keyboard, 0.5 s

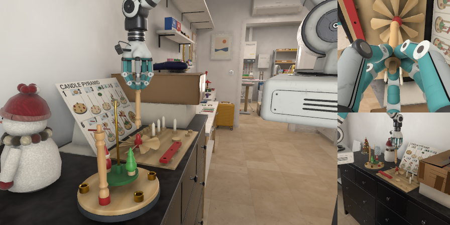R -112 71 753, -1 100 1, -19 -1 98, 15, tips 0 -16 146, 14 -5 146, 9 11 146, -10 13 146, -16 -5 146. Base. Camera 1291, 0 22 98, 100 0 0

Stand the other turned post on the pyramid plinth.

> d4 f23 s119 x15
